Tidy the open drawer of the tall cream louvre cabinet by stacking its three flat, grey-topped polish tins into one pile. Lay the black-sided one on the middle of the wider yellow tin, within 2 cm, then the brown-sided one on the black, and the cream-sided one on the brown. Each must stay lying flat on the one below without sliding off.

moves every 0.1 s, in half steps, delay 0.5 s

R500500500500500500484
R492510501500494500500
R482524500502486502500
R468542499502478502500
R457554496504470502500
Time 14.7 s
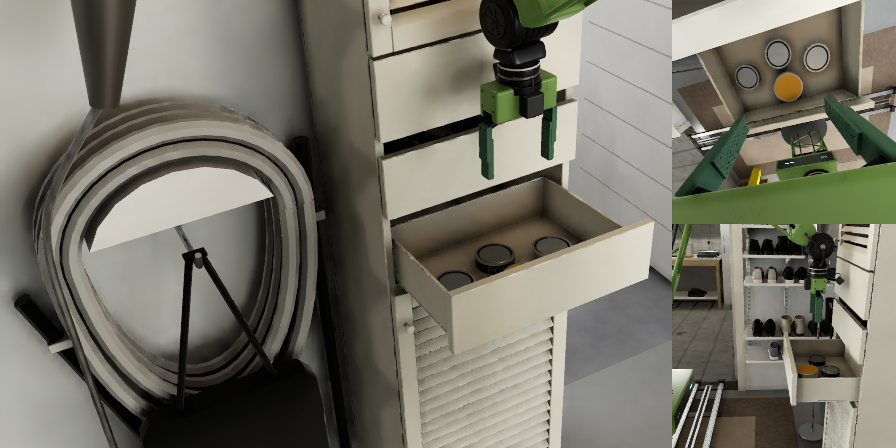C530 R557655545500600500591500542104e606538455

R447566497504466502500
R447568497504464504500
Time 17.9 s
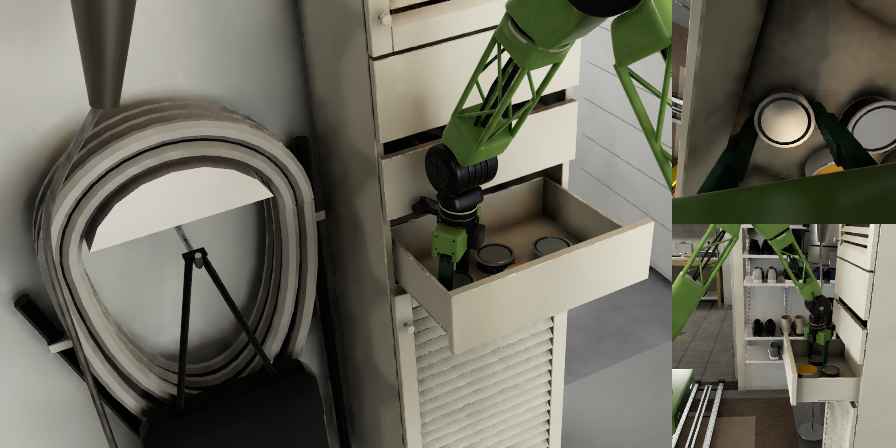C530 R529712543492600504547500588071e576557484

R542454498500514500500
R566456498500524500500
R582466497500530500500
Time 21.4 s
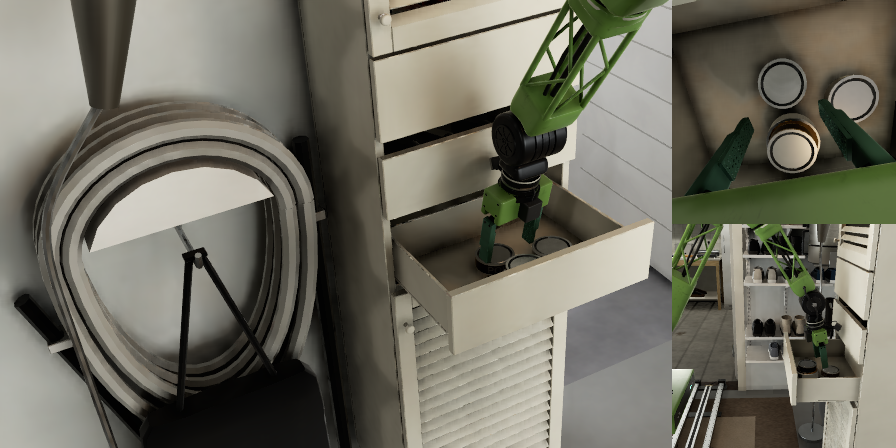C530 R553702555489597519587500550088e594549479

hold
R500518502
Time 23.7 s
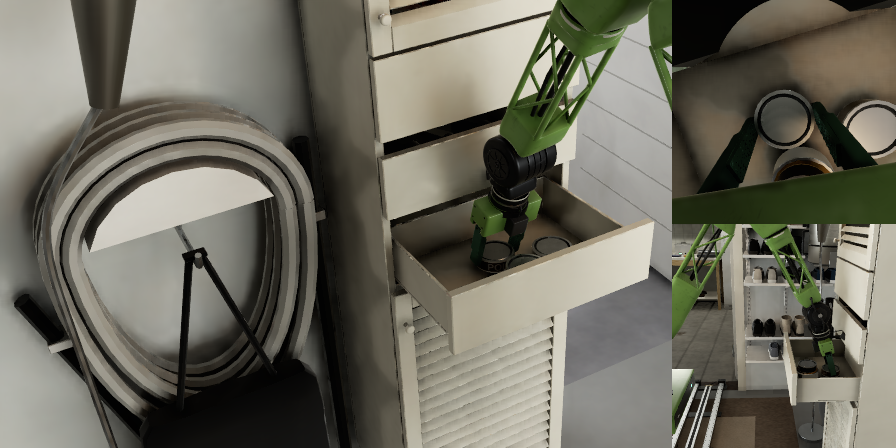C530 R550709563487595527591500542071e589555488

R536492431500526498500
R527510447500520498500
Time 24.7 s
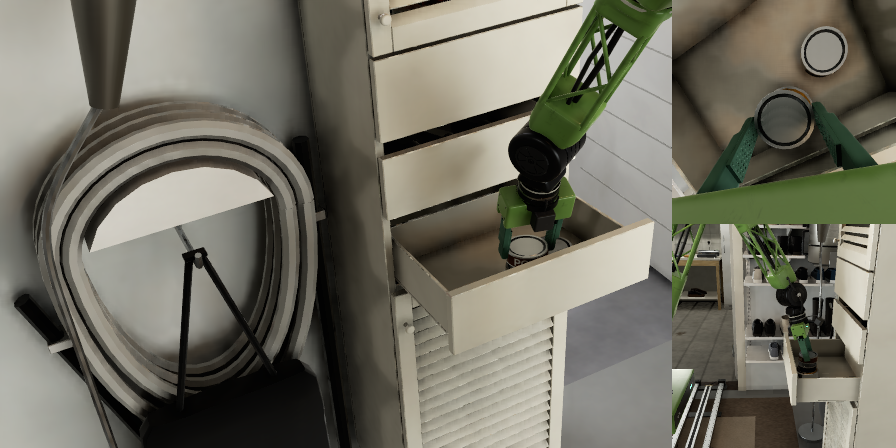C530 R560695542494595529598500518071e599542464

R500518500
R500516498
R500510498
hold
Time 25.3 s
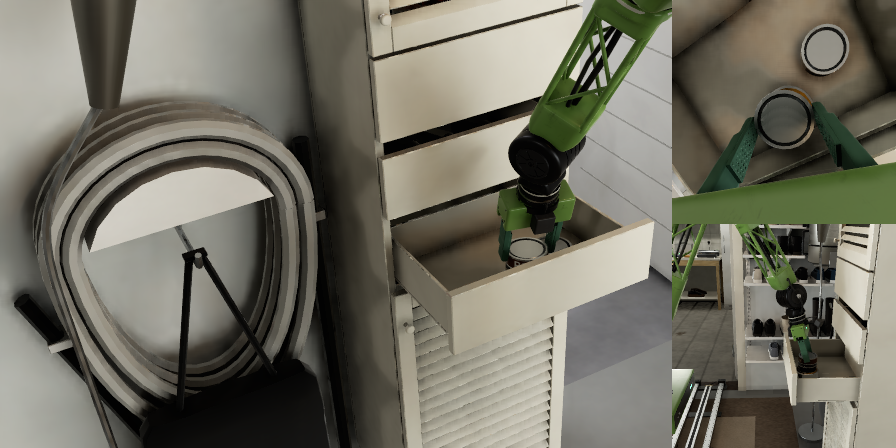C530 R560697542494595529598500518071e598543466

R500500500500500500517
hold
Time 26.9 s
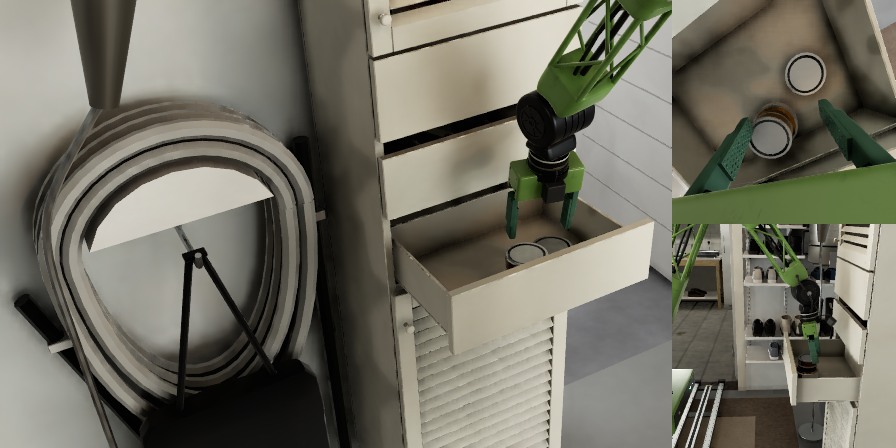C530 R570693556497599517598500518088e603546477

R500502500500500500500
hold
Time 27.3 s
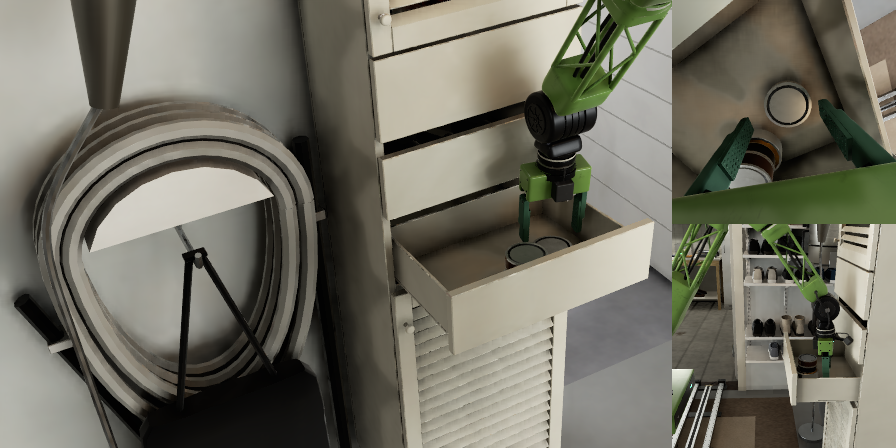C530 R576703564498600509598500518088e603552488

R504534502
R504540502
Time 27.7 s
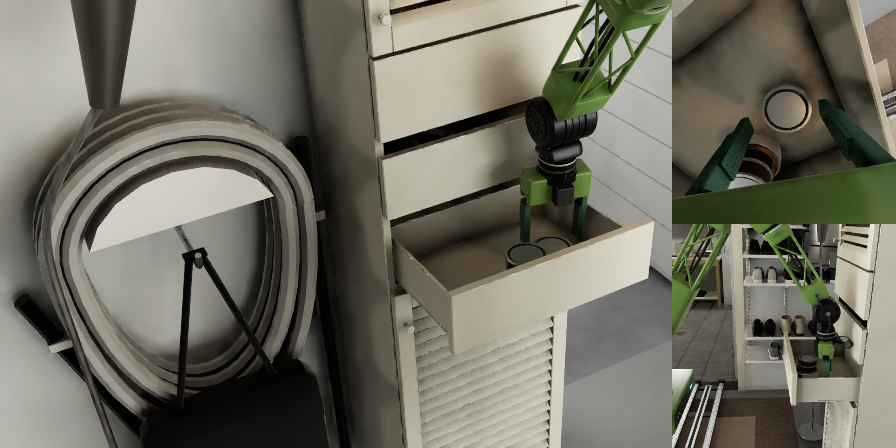C530 R576704565498600509599500517088e602552490

hold
hold
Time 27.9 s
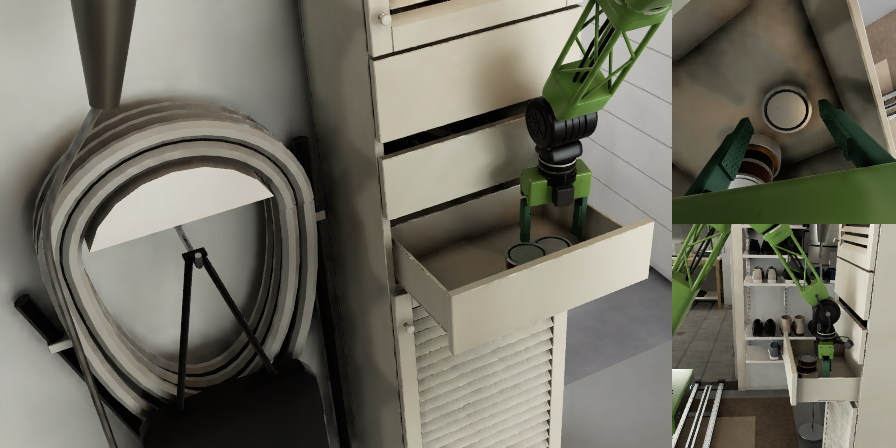C530 R576705565498600509599500517088e602553491

hold
R500500500500500500460
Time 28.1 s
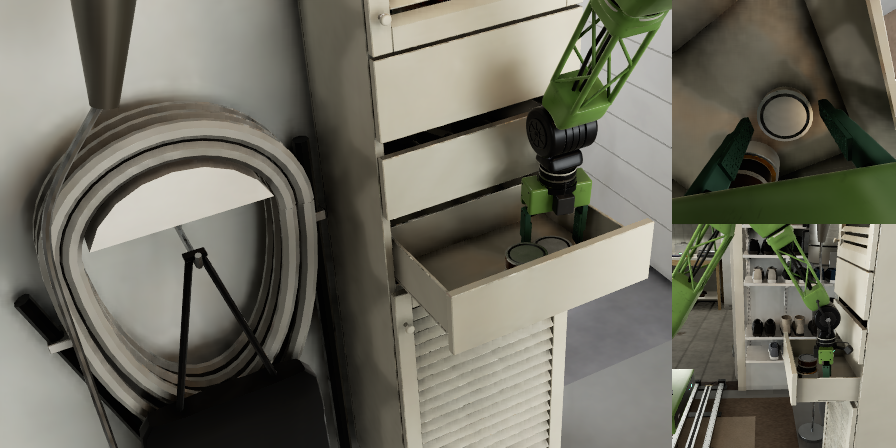C530 R577711565498600509599500517088e601556495

R500500500500500500460
R500500500500500500460
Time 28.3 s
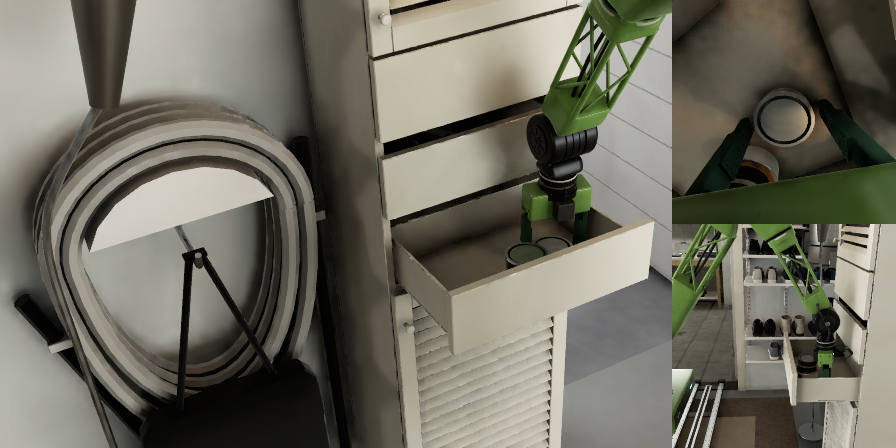C530 R577713565498600508599500517088e601556495

R500500500500500500460
R500500500500500500490
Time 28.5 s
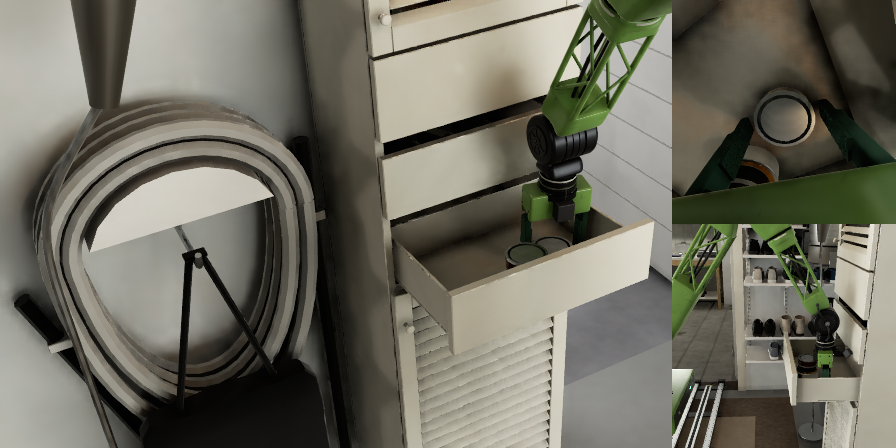C530 R577712565498600509599500517088e601556495

R500500500500500500490
R500496500500500500490
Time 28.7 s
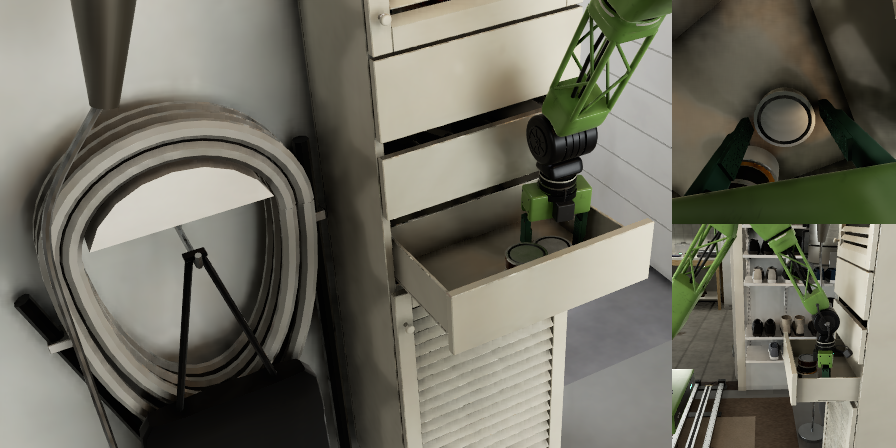C530 R577712565498600509599500517088e601556495

R500474500
R498448498
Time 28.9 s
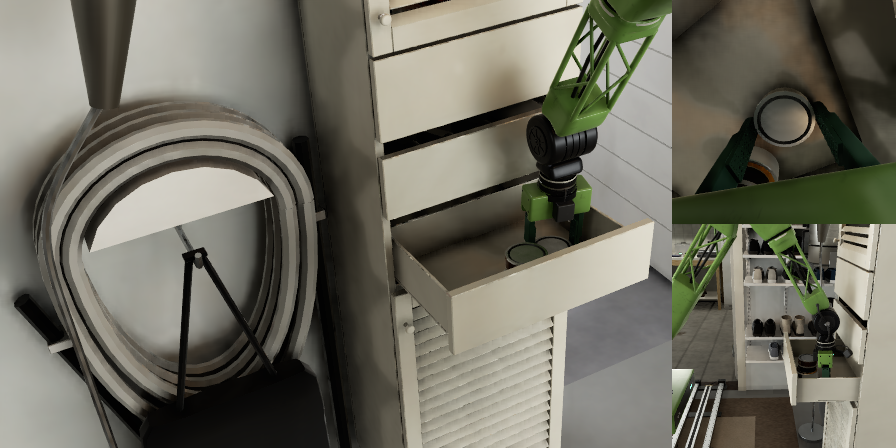C530 R577713565498600509599500517070e601556495

R493420487
R484408477
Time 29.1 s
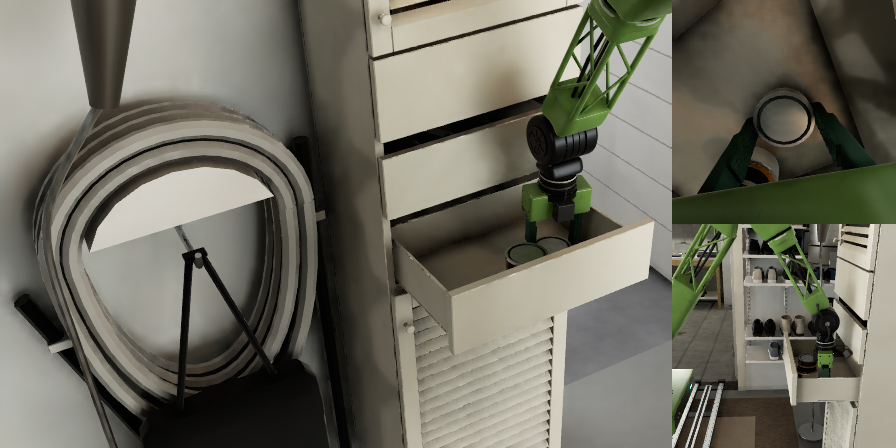C530 R577713565498600509599500517070e601556495

R470412456
R456432438
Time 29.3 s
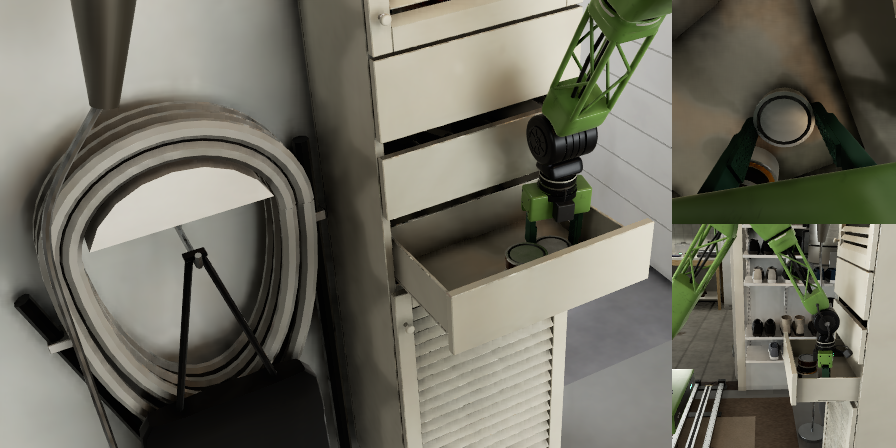C530 R577712565498600509599500517070e601556495

R447462424
R447490422
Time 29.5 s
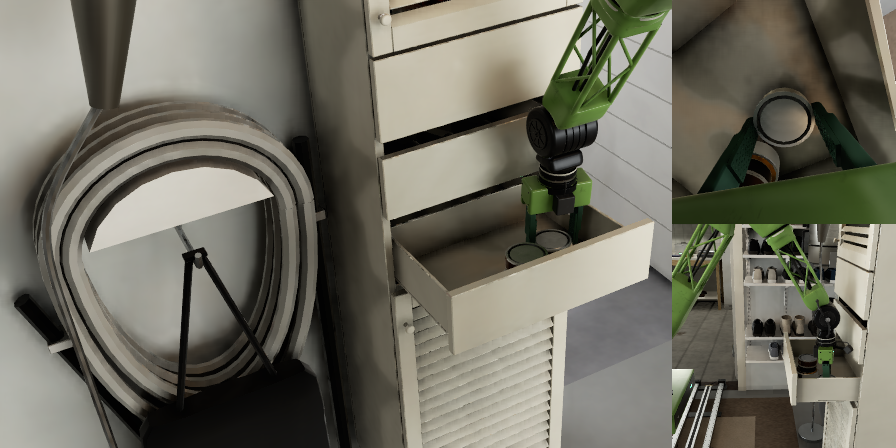C530 R576705564498600509599500517070e603551488

R456508438
R470512454
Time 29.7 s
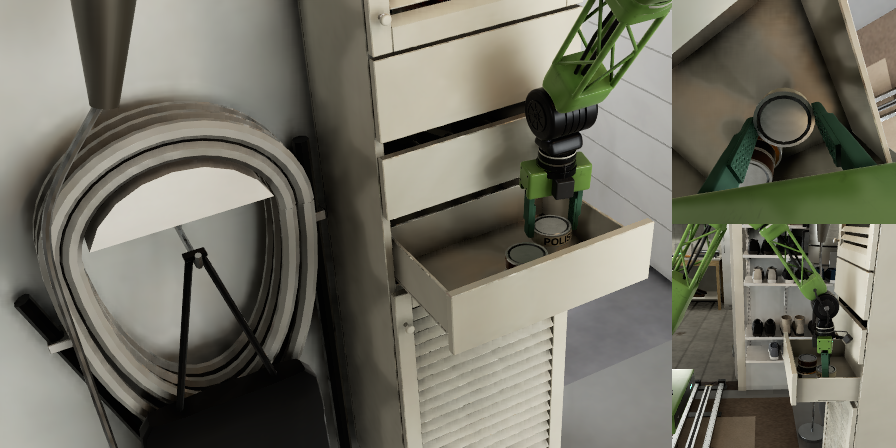C530 R574695561498600509599500517070e604547479

R484510477
hold
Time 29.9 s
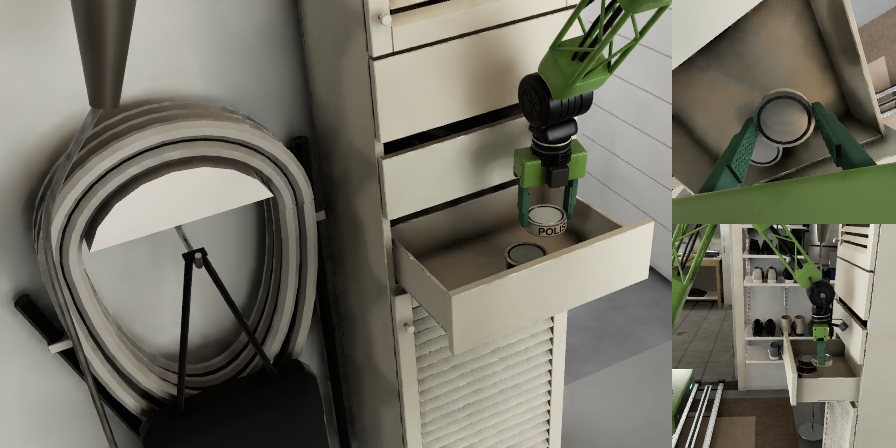C530 R570690556498600509599500517070e603545475

hold
hold
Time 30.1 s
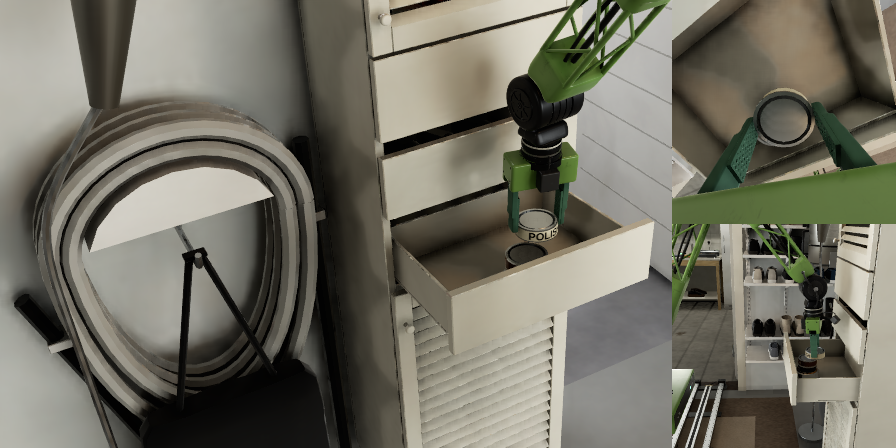C530 R565688548498600509599500517070e602543469

R500506500
R500514500
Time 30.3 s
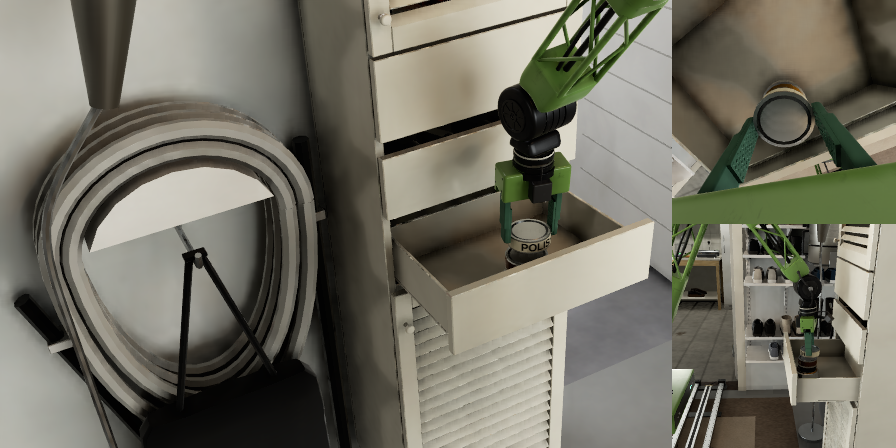C530 R561689543498600509599500517070e600543467

R500518500
R502516498
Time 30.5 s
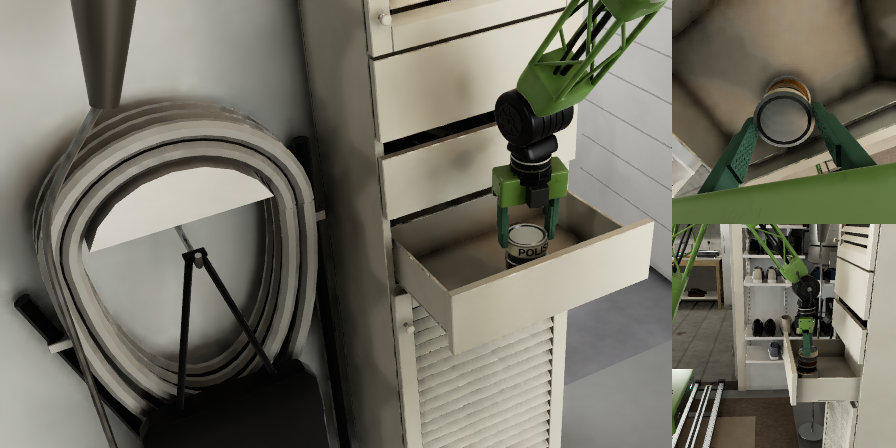C530 R560690542498600509598500517070e599543467

hold
R500502500
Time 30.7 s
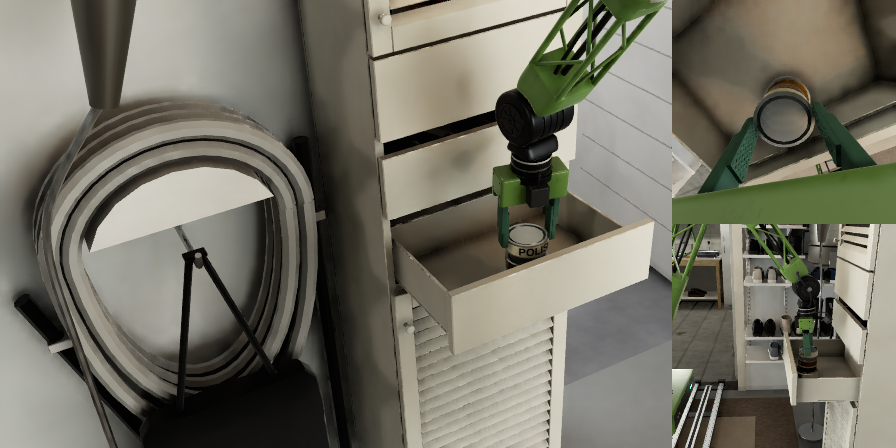C530 R560690542498600509599500517070e600543467

hold
hold
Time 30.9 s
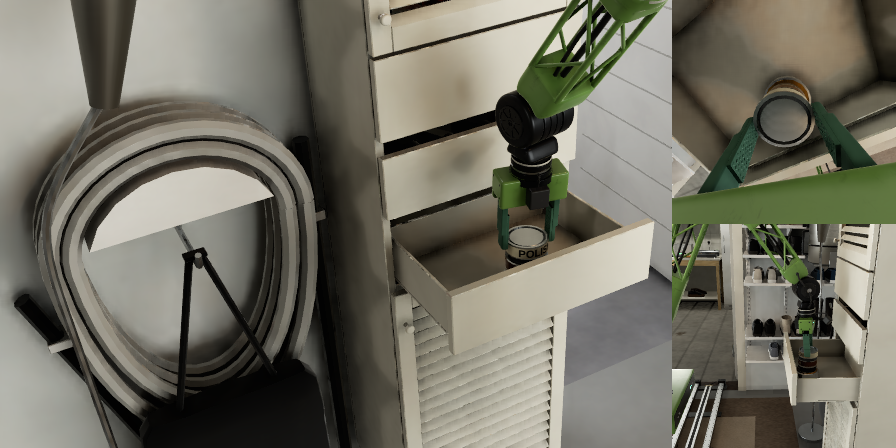C530 R560691542498600509599500517070e599543468

R500500500500500500518
hold
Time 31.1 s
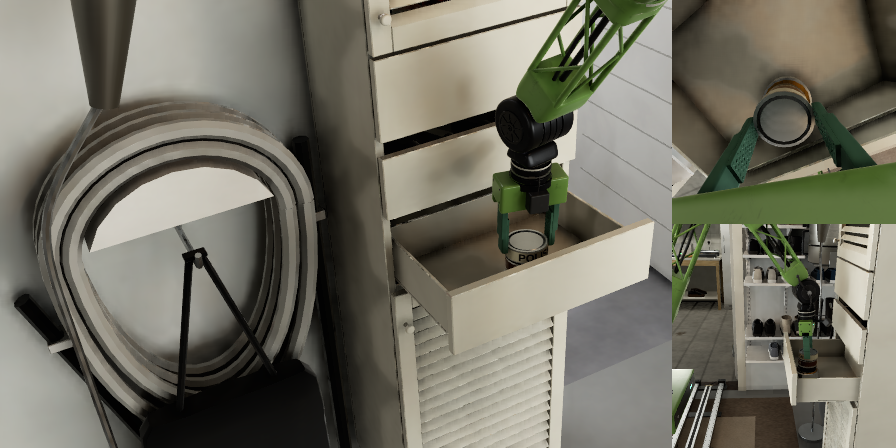C530 R560693542498600509599500517070e598544469

hold
hold
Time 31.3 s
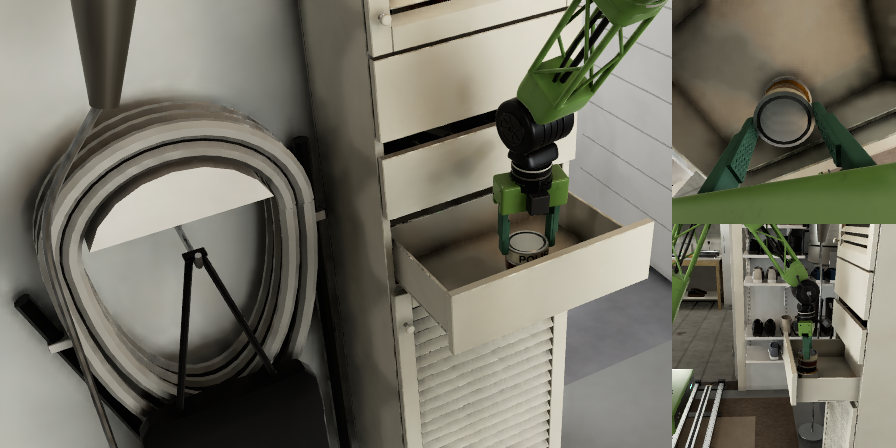C530 R561694542498600509599500517070e598544469

R500498500
R500480500
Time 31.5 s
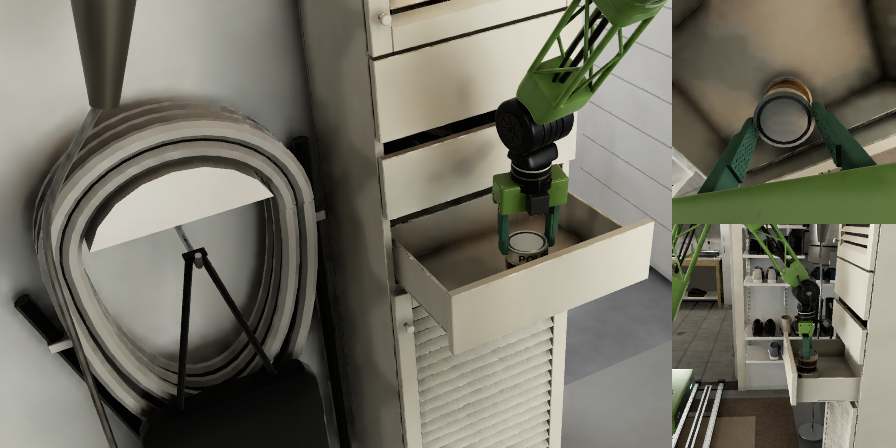C530 R560694542498600509599500517070e598544469

R500460500
R502436496
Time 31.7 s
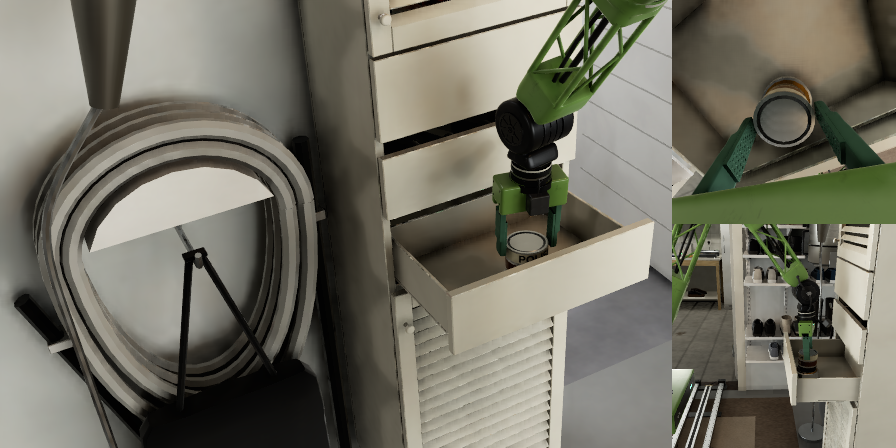C530 R560694542498600509599500517088e598544469

R505424492
R512416475
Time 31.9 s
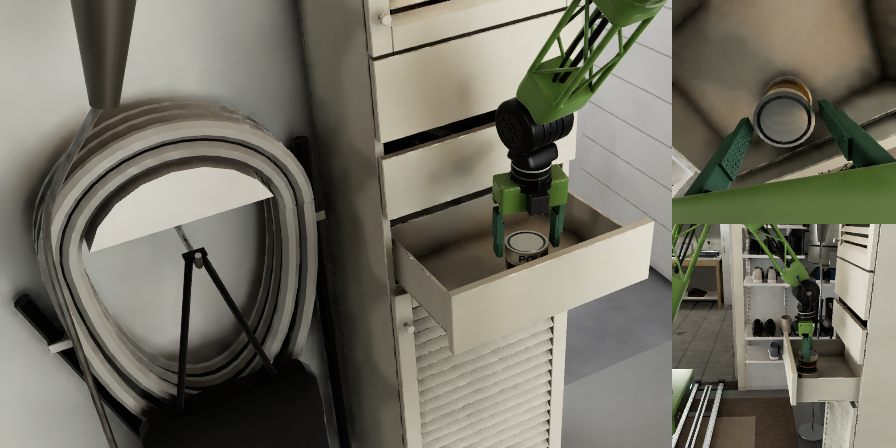C530 R560694542498600509599500517088e598544469

R519420460
R525432448
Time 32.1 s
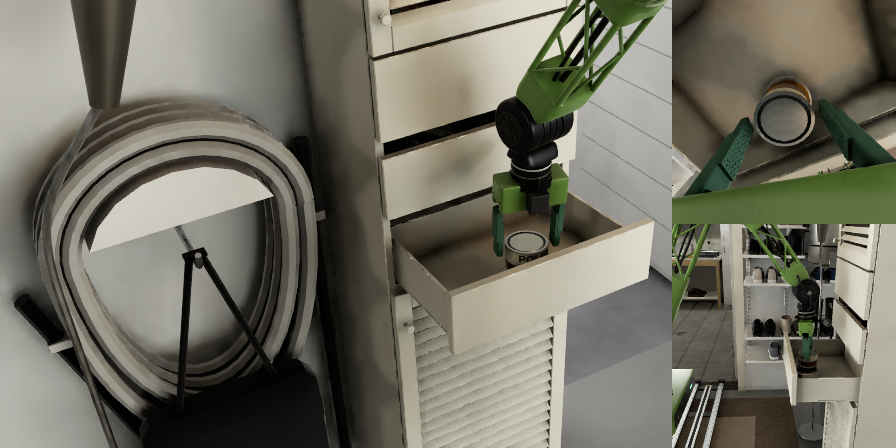C530 R560692542498600508599500517088e599543468

R529446441
R525458446
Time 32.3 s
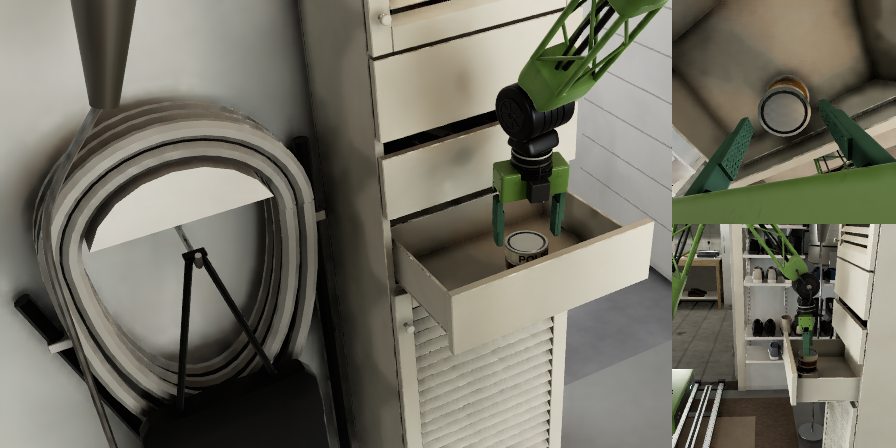C530 R561686542498600509599500517088e601541464

R520470458
R510484477
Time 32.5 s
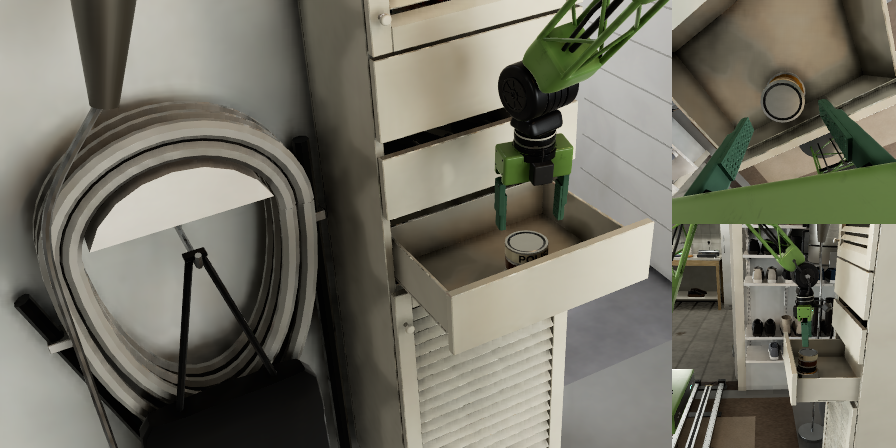C530 R562677539498600509599500517088e605538457

hold
R500500500
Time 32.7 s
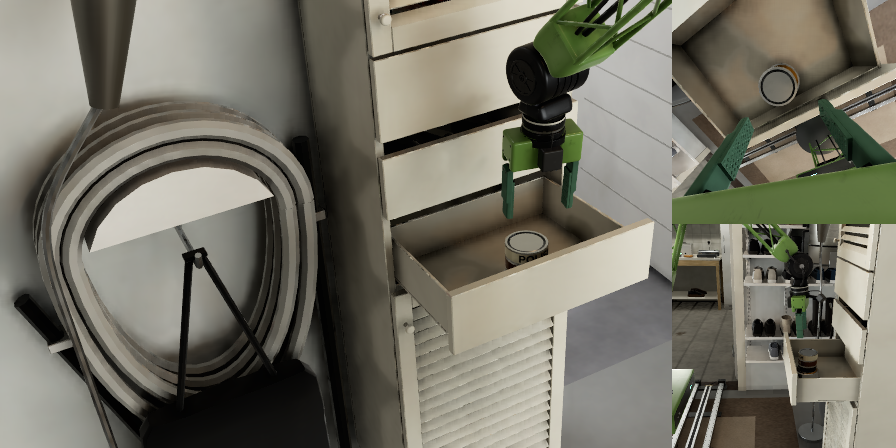C530 R565668532498600509599500517088e612534444

hold
hold
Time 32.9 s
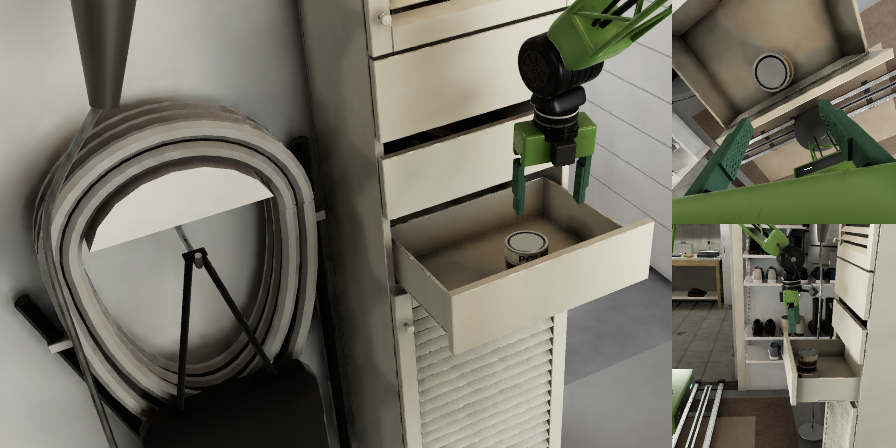C530 R567665528498600509598500517088e614533441

hold
hold
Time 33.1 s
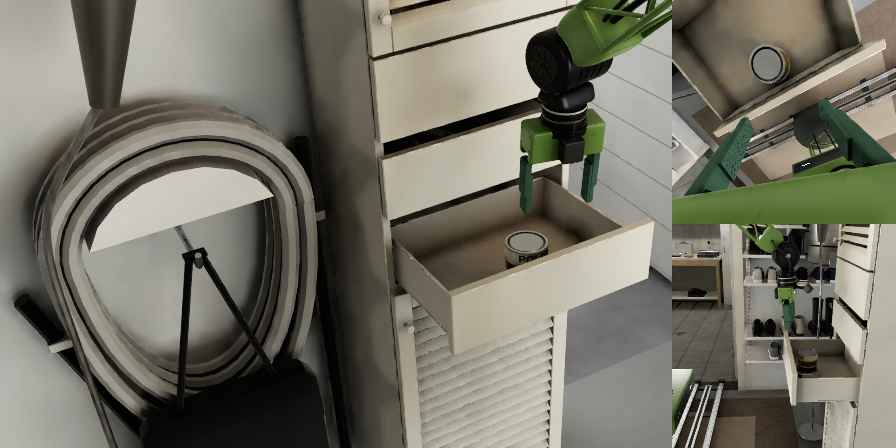C530 R568662525498600509599500517088e616533437

hold
hold
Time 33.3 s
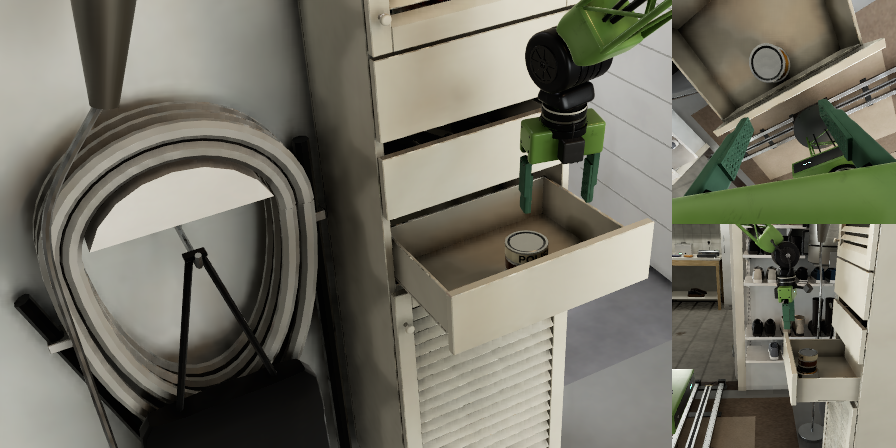C530 R568662525498600509599500517088e616532437

hold
hold
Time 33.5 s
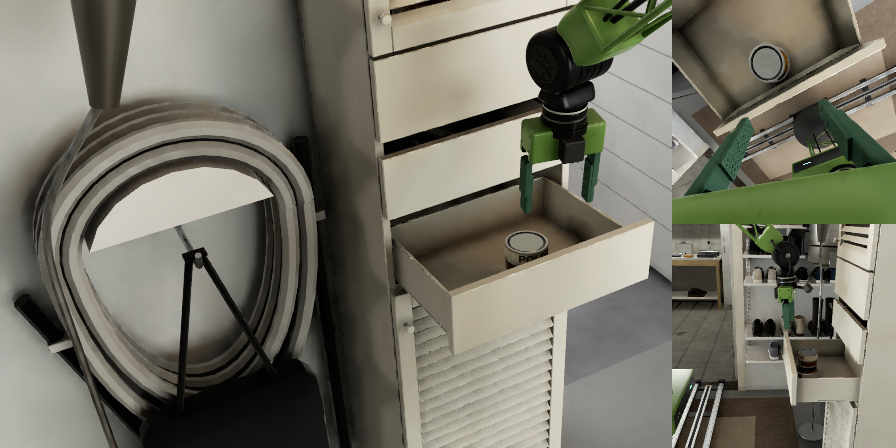C530 R568662525498600509599500517088e616532437

hold
hold
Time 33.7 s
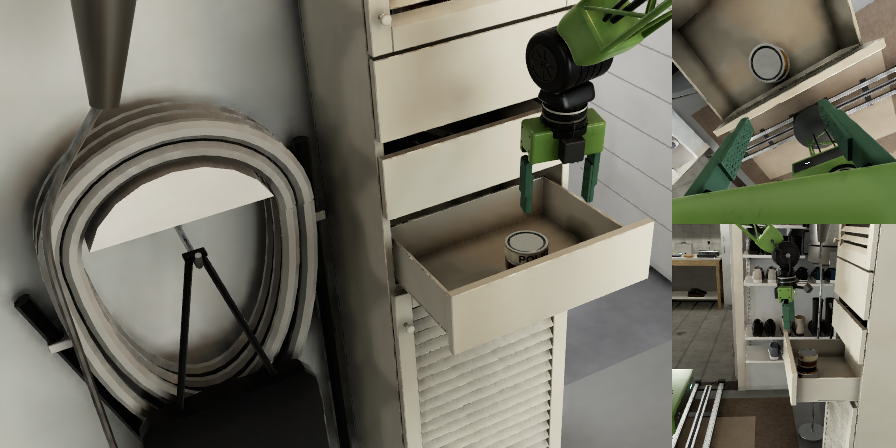C530 R568662525498600509599500517088e616532437

hold
hold
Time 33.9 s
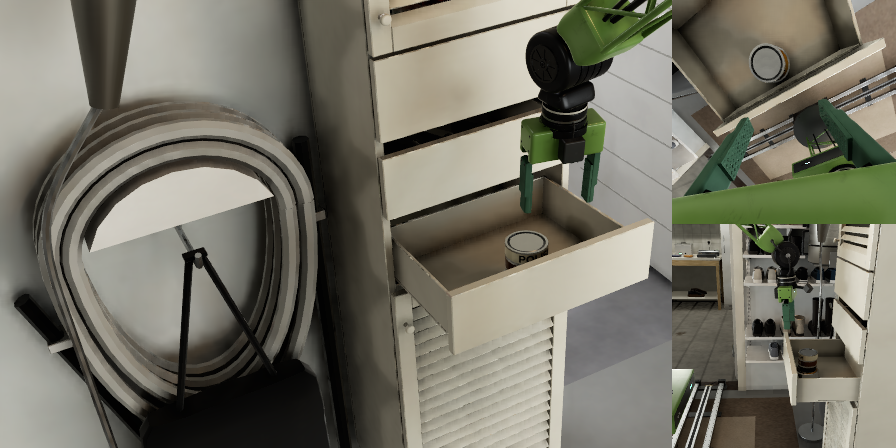C530 R568662525498600509599500517088e616532437

done
